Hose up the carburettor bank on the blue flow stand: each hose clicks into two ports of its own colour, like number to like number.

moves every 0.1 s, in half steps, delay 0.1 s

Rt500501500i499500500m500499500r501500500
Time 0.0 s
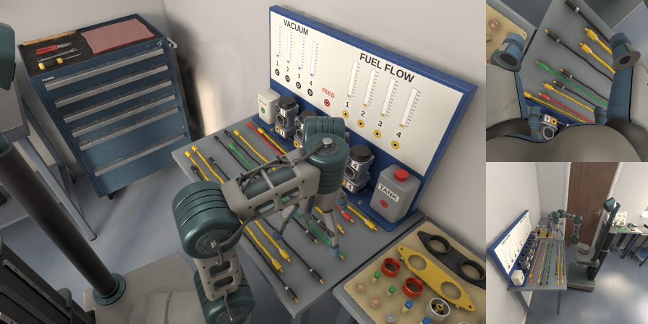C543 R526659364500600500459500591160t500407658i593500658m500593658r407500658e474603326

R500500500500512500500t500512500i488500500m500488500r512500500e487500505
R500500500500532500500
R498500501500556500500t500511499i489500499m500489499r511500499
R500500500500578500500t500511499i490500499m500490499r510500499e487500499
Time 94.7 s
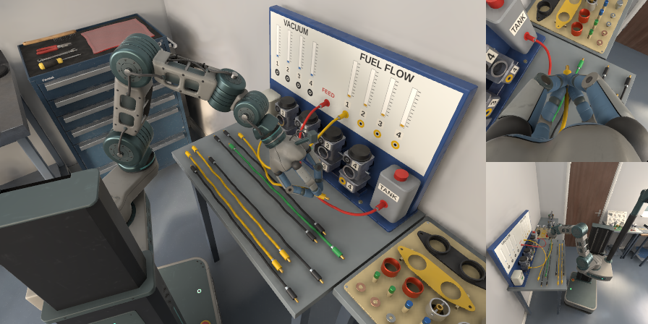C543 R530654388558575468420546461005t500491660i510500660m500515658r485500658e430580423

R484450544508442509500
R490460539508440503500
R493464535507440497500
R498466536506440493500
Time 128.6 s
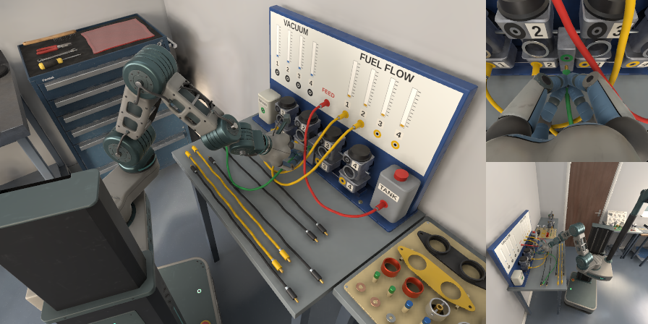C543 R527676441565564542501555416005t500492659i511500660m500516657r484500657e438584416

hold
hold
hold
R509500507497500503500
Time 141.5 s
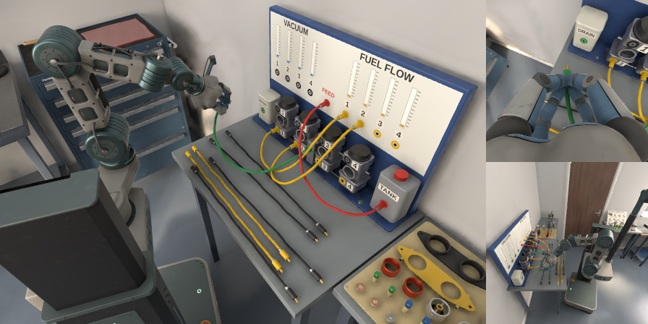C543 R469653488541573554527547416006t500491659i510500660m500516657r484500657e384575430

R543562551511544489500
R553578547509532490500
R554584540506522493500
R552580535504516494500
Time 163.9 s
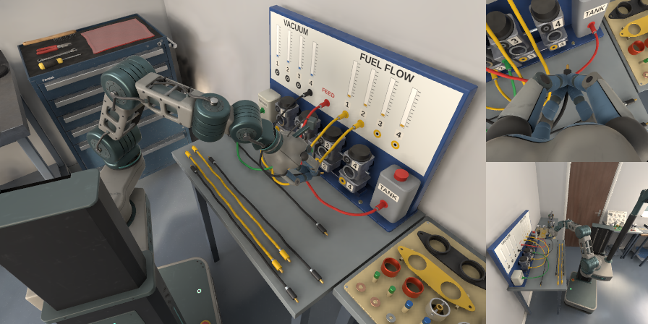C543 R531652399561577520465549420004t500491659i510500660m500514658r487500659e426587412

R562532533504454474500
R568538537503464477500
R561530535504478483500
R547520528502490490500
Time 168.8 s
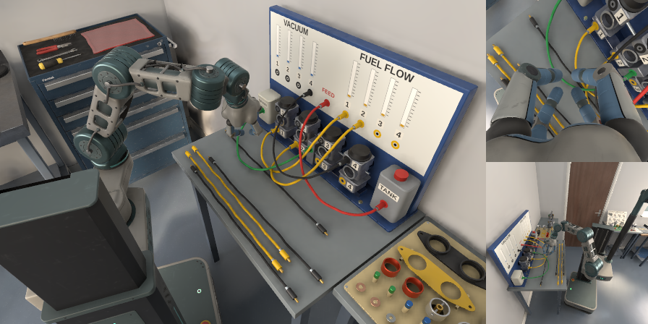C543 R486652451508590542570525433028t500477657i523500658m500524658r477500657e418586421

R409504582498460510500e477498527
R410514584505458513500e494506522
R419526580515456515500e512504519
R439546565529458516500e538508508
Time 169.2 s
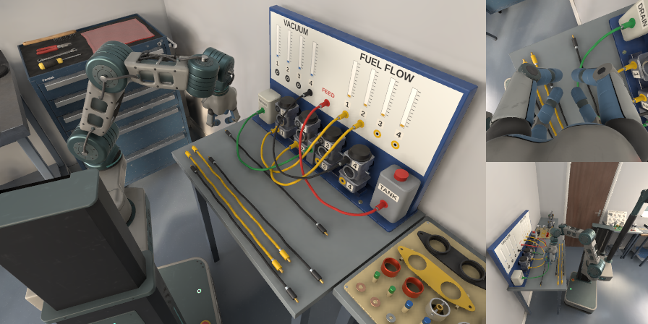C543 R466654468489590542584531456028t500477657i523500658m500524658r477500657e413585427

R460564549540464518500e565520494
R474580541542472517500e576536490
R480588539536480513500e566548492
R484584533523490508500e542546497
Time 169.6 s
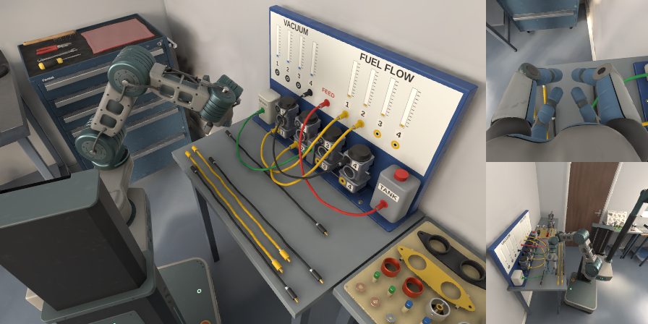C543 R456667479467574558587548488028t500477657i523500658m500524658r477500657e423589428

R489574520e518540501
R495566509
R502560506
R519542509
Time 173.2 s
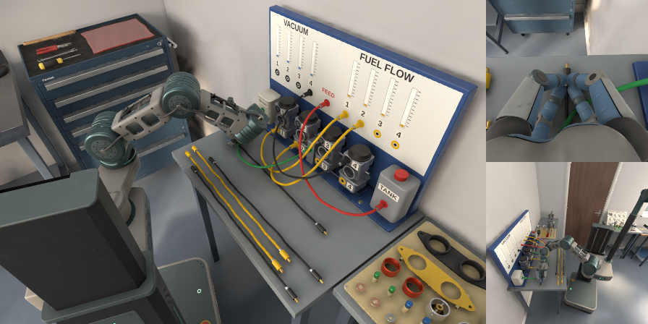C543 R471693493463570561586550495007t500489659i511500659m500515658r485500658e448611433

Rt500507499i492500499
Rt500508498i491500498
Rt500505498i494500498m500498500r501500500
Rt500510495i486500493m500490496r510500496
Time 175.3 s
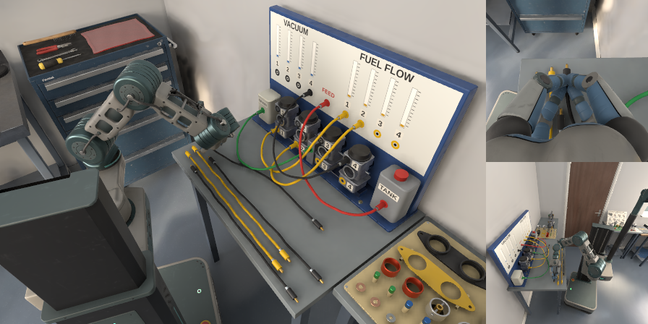C543 R448682469467571562586549490004t500491659i510500660m500514658r486500658e421594421

R480460406498540501500e429446461
R491452423496546502500e433440485
R512440451493554503500e433438515
R532430484490558502500e434444545
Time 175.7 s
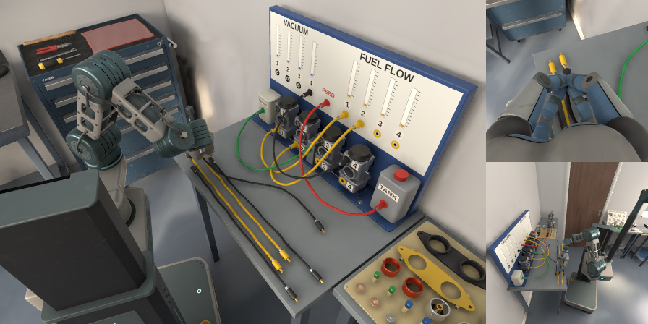C543 R446673454486572568580549465004t500491659i510500660m500514658r486500658e410585416

R546426515489558500500e433458561
R555426533492560501500
R555424538496560500500
R555424538500560496500
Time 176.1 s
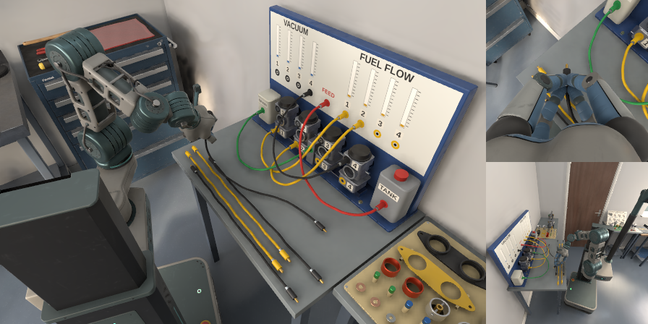C543 R457658458514577563556546431004t500491659i510500660m500514658r486500658e394576426

R558424539506558493500
R560430544509556492500
R568442547511550491500
R573460554511540491500
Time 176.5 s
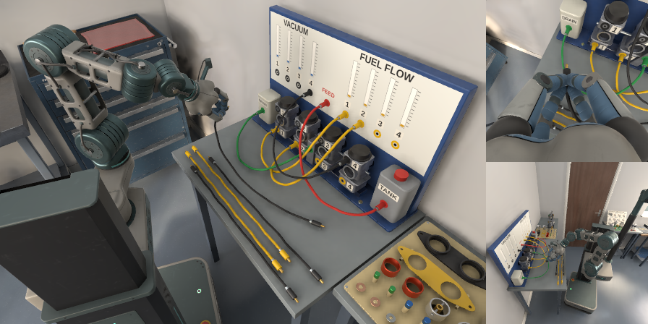C543 R470643466541573554526547416004t500491659i510500660m500514658r486500658e379575432

R579480558509530492500
R581496563506522493500
R582506565504516494500
R582510565504514494500
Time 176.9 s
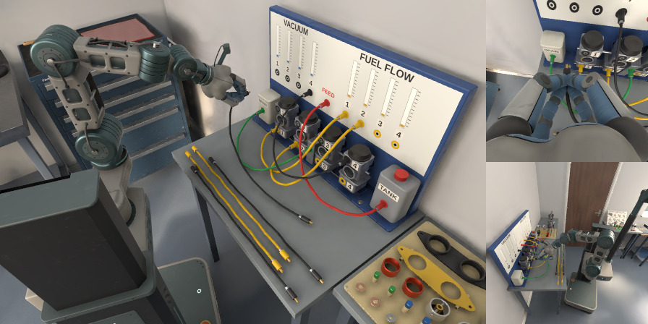C543 R486639479555569548510552415004t500491659i510500660m500514658r486500658e383575431

R582514565504514494500
R579514564504512494500
R576514561502510495500
R568514554502508495500
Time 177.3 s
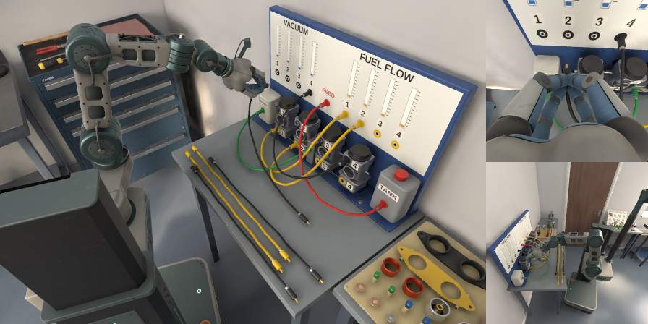C543 R503641492561566545504554416004t500491659i510500660m500514658r486500658e398577436

R557512543
R540510527501502497500
R518506512
hold
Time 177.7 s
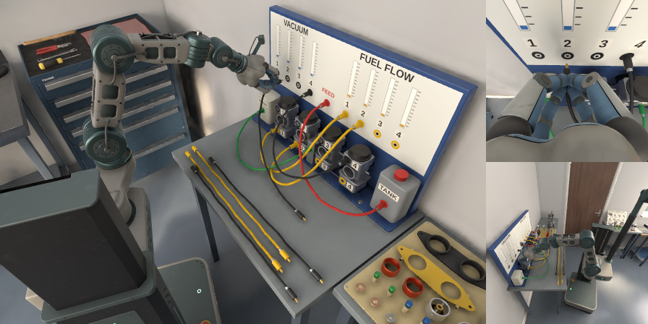C543 R513643500563564543502554416004t500491659i510500660m500514658r486500658e409580442

hold
hold
hold
hold
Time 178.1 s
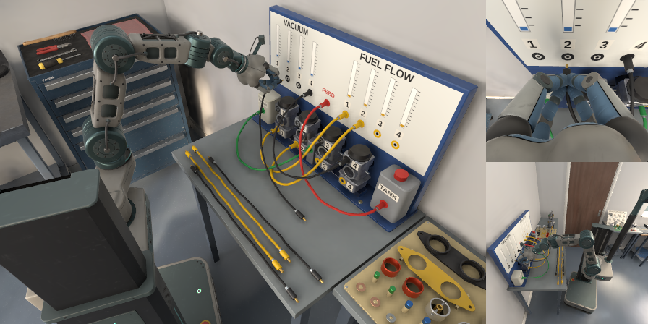C543 R513643500564564543502555416004t500491659i510500660m500514658r486500658e409581442

R509500505498502501500
R520502511499504503500
R523502512
R519500509
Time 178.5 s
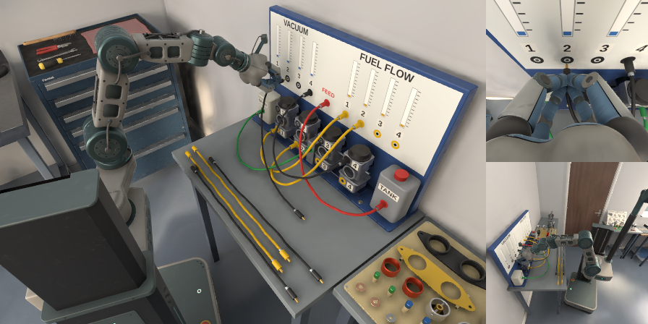C543 R516643502564565542500554416004t500491659i510500660m500514658r486500658e412582444

R515498509
R515498509
R511500506
R509500505499500498500
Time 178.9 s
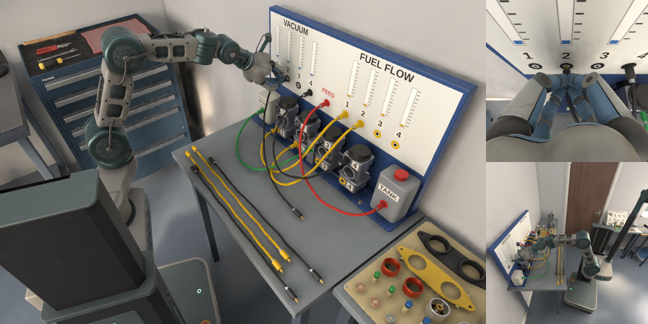C543 R518643503563565542500554416004t500491659i510500660m500514658r486500658e415583444

hold
hold
R515500511
R521500515
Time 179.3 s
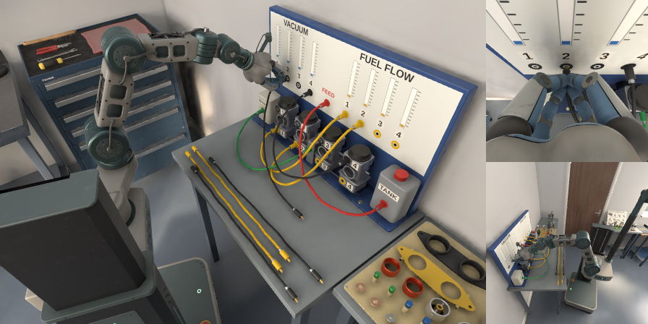C543 R518643503563565541500553415004t500491659i510500660m500514658r486500658e415583445

R527500517
R529496518
R529498516
hold
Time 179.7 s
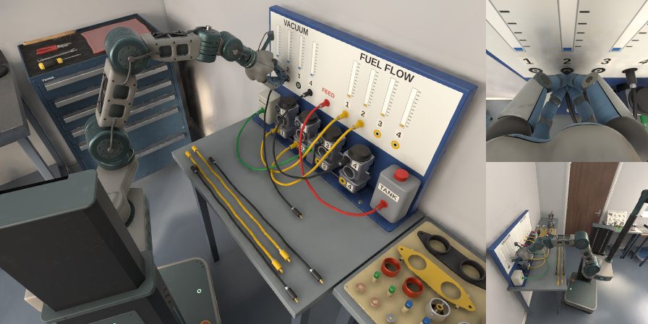C543 R520643505563566541499553415004t500491659i510500660m500515658r485500658e417584446

hold
hold
hold
hold
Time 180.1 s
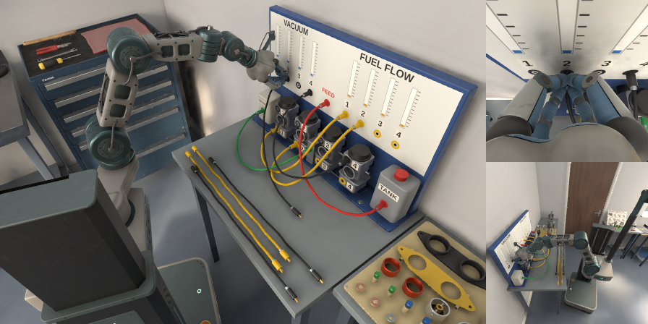C543 R520643505563566541499553415004t500491659i510500660m500515658r485500658e418584446

hold
R508500503t500507496i489500494m500492496r508500496
R499500498t500498497i499500496m500498498r501500498
R497498497t500489498i510500497m500506499r494500499
R497492497t500486499i513500498m500509500r492500500
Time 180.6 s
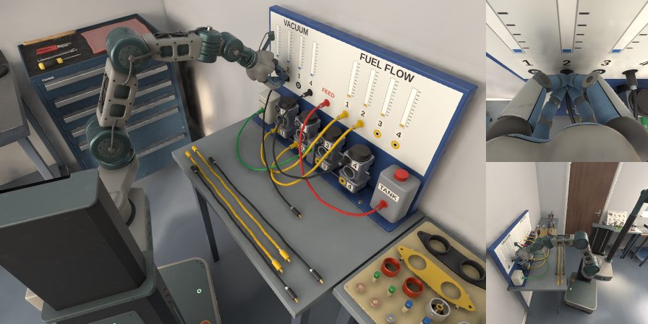C543 R520643505564565541500553415007t500489658i511500659m500515657r484500657e417583445

R490482491m500509500r491500500
R479470485501502502500m500505500r495500500
R453464472500506504500r498500500
R428466459499512509500
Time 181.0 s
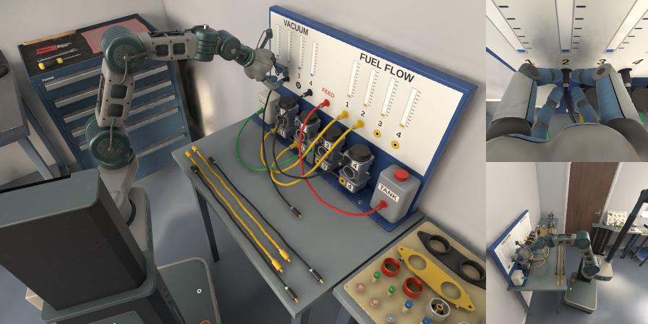C543 R518639503564565541499554416028t500477658i523500657m500523657r476500657e414582444

R411478444499520513500
R408496431500528520500
R424510413499536524500
R446516397500540526500
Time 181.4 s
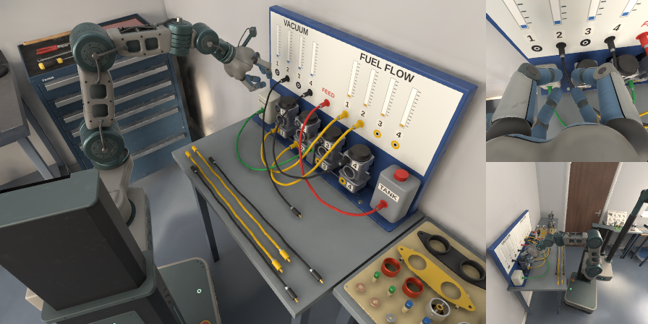C543 R499635489562572531480553418028t500476658i523500657m500524657r476500657e393576437

R471520386500542526500
R489522381500542526500
R499524381502544525500
R503524379501544523500
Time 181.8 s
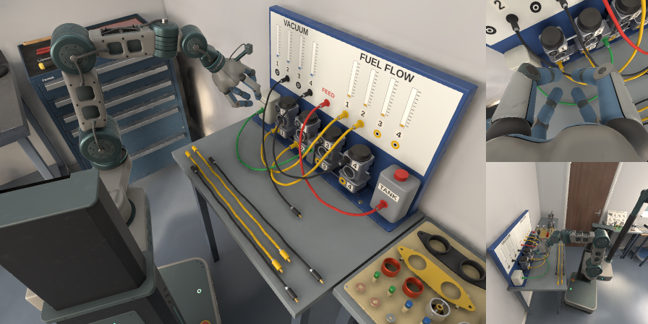C543 R494639468556581516451548427029t500476658i523500657m500524657r476500657e390575434

R502524377498544520500
R501522380497544519500
R502522382495546515500
R503522379495546513500
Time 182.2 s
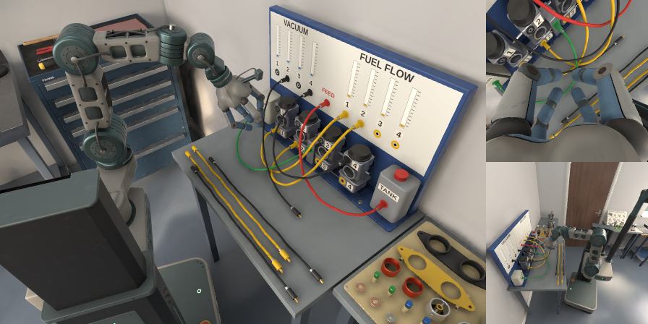C543 R495644442546589499424538447029t500476658i523500657m500524657r476500657e394575433

R501524380494546511500
R502526382492548508500
R504532387486550502500
R506542396478548494500
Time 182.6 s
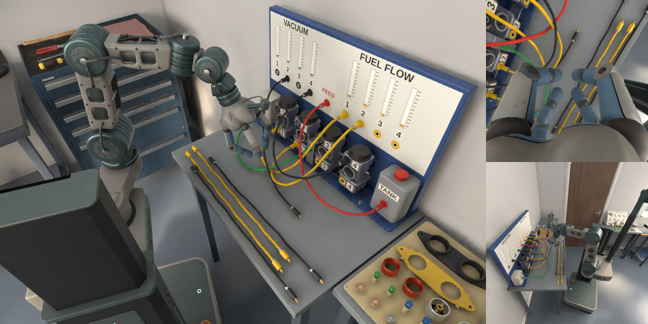C543 R496649416535592482408530475029t500476658i523500657m500524657r476500657e402576431

R508556416471544482500
R507564440466538475500
R507556466471526478500
R510546478479514481500
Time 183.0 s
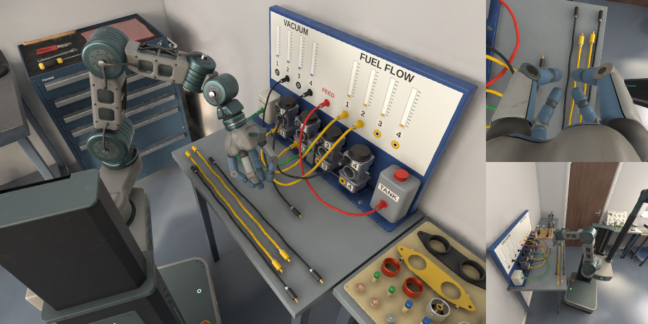C543 R497662396534581452408540501029t500476658i524500657m500524657r476500657e414580433

R510542483483508485500e521536515
R510542483486508487500
R508550483489506489500e503580501
R512562482e498586490
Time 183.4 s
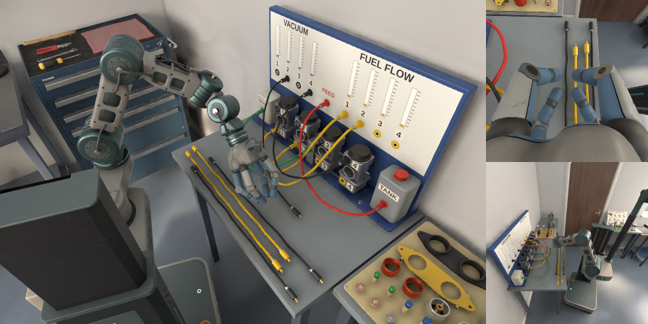C543 R499669392538572442413549503029t500476658i524500657m500524657r476500657e417586435

R507568486e500580485
R507564495e501574487
R512554508e503558497
R520532517e517540508
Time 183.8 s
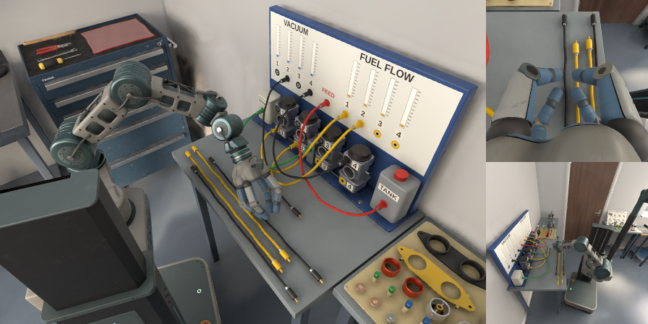C543 R501683388538570440414550503029t500476658i524500657m500524657r476500657e418603433

R534516523
R539506525
R538500523
R539500525
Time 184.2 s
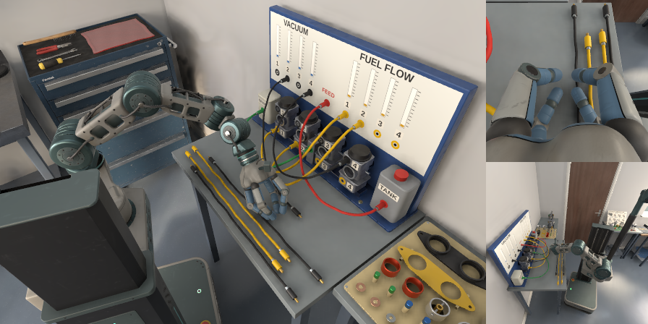C543 R507687393539570439414551503029t500476658i524500657m500524657r476500657e423610436

R539500525
R541500524
R538500523
R538500523
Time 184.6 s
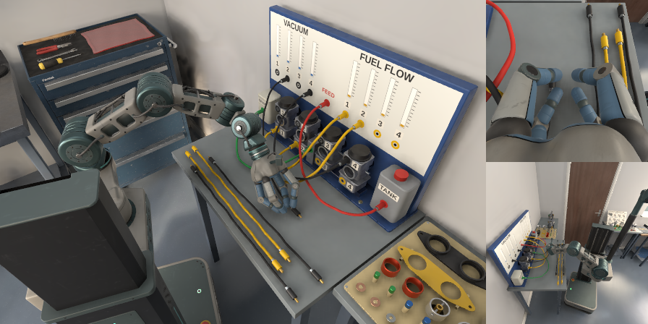C543 R516687399539570440414550503029t500476658i524500657m500524657r476500657e431614441

R538500523r500500501
R535500522
R515498509
R483498492
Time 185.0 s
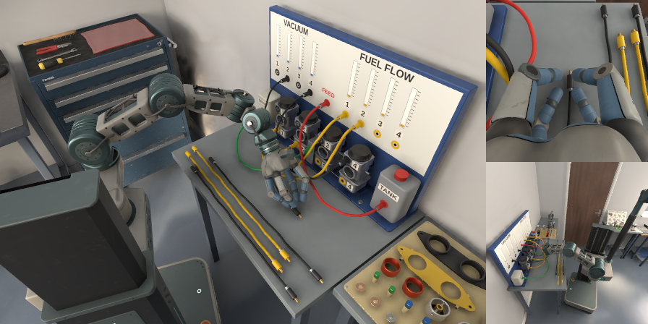C543 R524687403539570440414550503028t500476658i524500657m500524657r476500658e436617443

R474498485
hold
Rr501500500
hold
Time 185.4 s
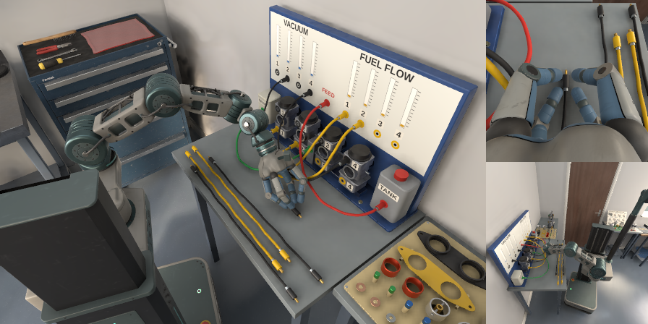C543 R520687401539570440414551503029t500476658i524500657m500524657r476500658e433615442

hold
hold
R503512501500502500500r499500500
R503522503500506500500
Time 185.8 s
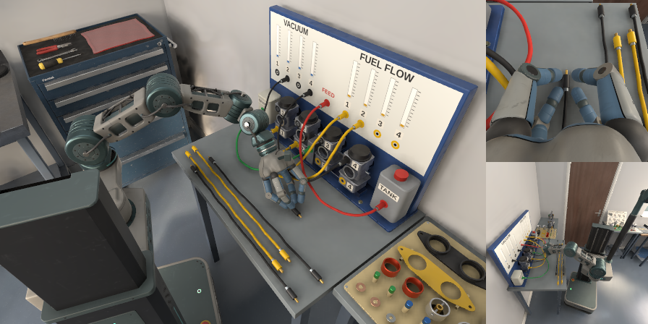C543 R521687401539570440414551503029t500476658i524500657m500524657r477500658e433615442

R503528503
R501526502r499500499
R497516499
Rm500501501r498500500
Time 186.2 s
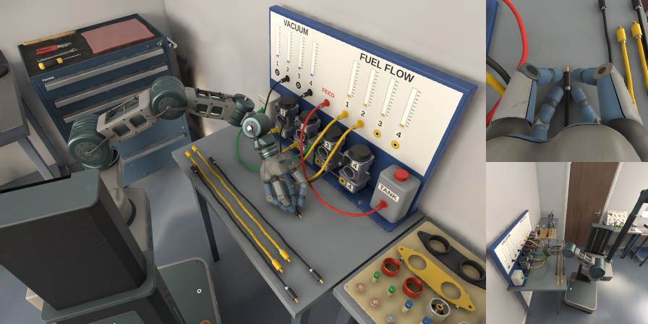C543 R521692402538569438414551505027t500476658i524500657m500522656r478500656e436619443

hold
Rt500506500i495500500m500499502r500500502
R500506500m500499502r501500502
Rt500506500i495500500m500498502r501500502
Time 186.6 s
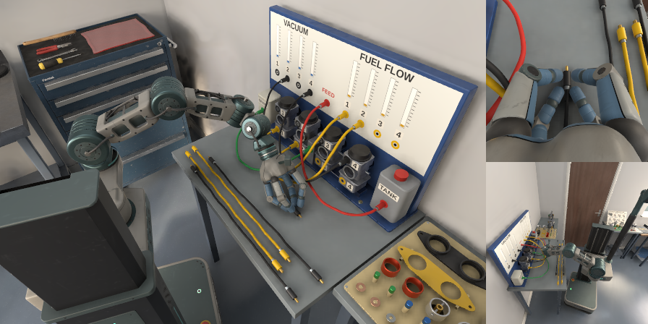C543 R521692402538569439414551505021t500479658i522500657m500519656r480500656e436619443

Rt500506499i495500500m500497501r502500501
Rt500506500i495500500m500497501r503500501
Rt500505500i495500500m500496501r503500501
Rt500505500i495500500m500496500r503500501
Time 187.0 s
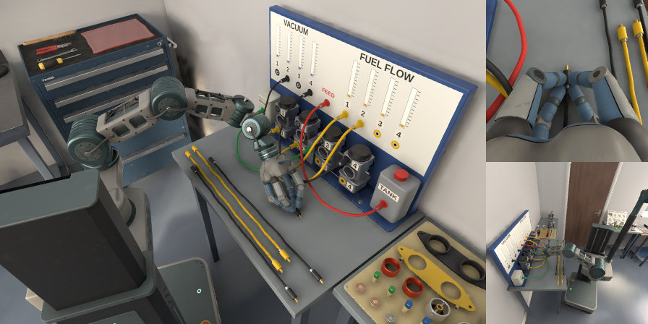C543 R521693402538569439414551505009t500487658i515500658m500515658r484500657e436619443

Rt500506500i495500500m500495500r505500500
Rt500506500i495500500m500499499r506500500
Rt500506499i494500499r501500499
Rt500508499i493500499
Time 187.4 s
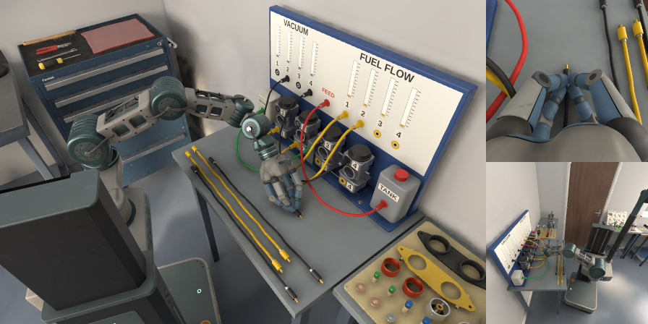C543 R521693402538569439414551505005t500491659i512500659m500515659r486500659e436619443

Rt500503498i492500498
Ri491500498
Ri490500498
Rt500511495i487500493m500491496r509500496
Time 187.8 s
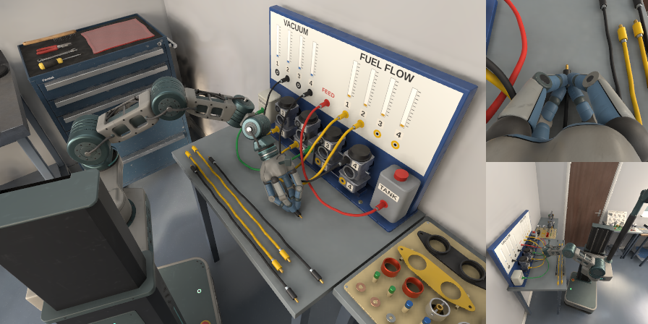C543 R521693402538569439414551505006t500491659i511500660m500515658r485500658e436619443

hold
hold
hold
R480494489
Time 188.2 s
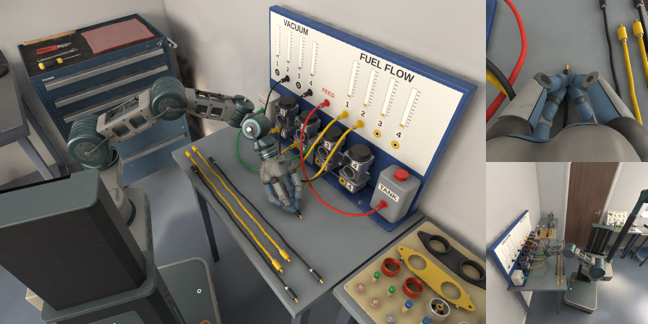C543 R521693402538569439414551505004t500492659i511500660m500515658r486500658e436619443

R459484476
R447476468
R447474472
R449470482500504500500
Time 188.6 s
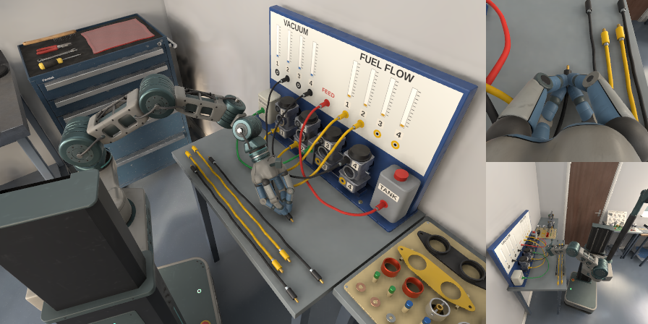C543 R513689397538569439414551505004t500492659i511500660m500515658r486500658e430614440

R447466498501508502500e459478496
R438480524501512502500e450510506
R429494543503510501500e440528506
R432486533503484503500e413492474
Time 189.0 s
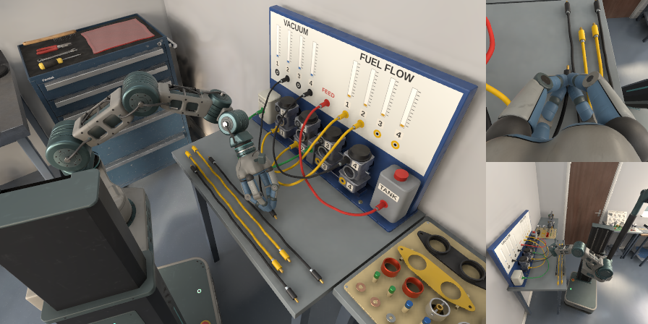C543 R500685398534570437414550510004t500492659i511500660m500515658r486500658e419611438

R446464510503458503500e394434439
R458452498501444502500e399402432
R472450505501438502500e413398439
R487450521502438506500e428412454
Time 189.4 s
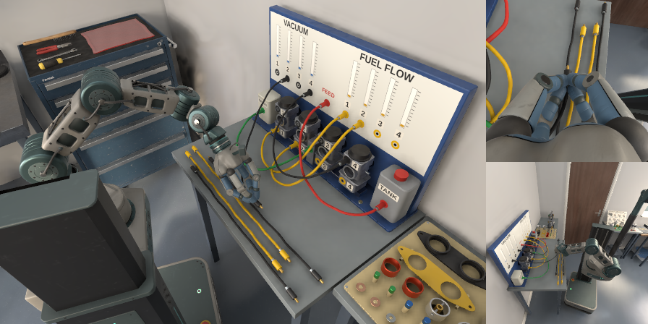C543 R490676402553571454416549479004t500492659i511500660m500515658r486500658e395595425

R500448530504438509500e445430469
R513446542504438509500e462448481
R523446549504438509500e476460489
R526446550504438505500e488470497
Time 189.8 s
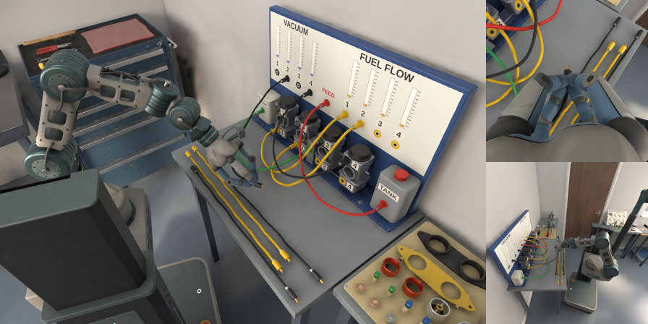C543 R491666409563575479428546448004t500492659i511500660m500515658r486500658e387585420

R527448549504438500500e498476501
R528450551504438494500e510484502
R536452554504438490500e527490502
R549464560503444488500e552500504
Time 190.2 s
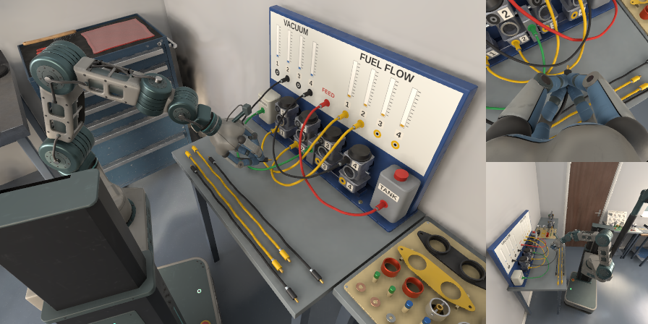C543 R496655421567574509458548423004t500492659i511500660m500515658r486500658e386580420

R566478563503452488500e577506507
R577494565503462488500e592512507
R584506560504470490500e597518502
R581516557505476491500
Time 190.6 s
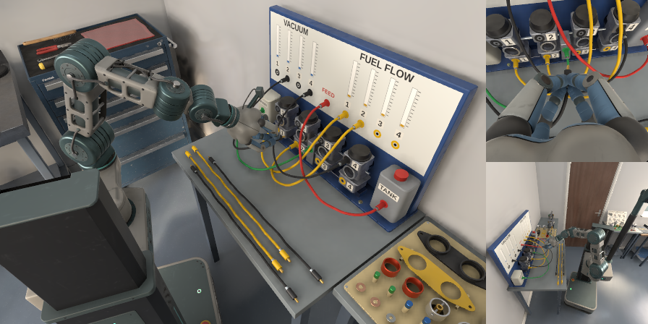C543 R511651437566567534491552415004t500492659i511500660m500515658r486500658e404581422

R570524557506480493500
R540536555504488494500
R511544552501494497500
R491536551
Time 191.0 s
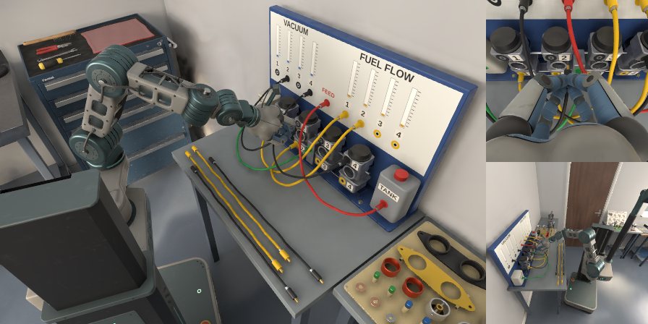C543 R520657449564564542501554416004t500492659i511500660m500515658r486500658e415586423

R487522547
R491510530
hold
hold
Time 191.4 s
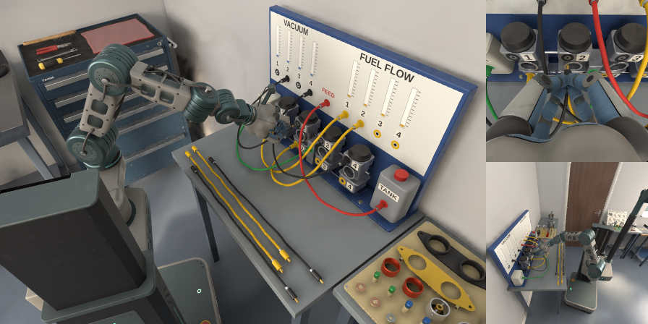C543 R518660456564564542501554416004t500492659i511500660m500515658r486500658e413586426

hold
hold
R510500504500498500500
R520500511498494501500
R523500512
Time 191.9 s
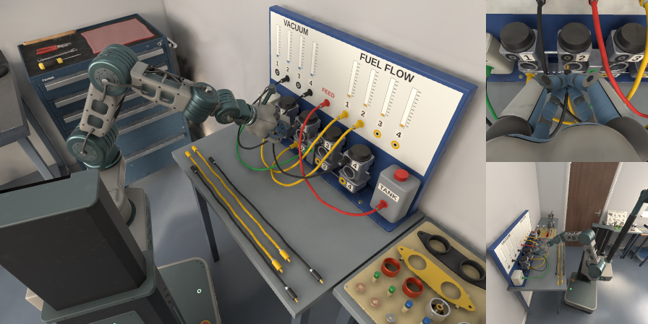C543 R519660456564564543502554416004t500492659i511500660m500515658r486500658e416587426

R518500512501498502500
R515500511
R515498511
hold
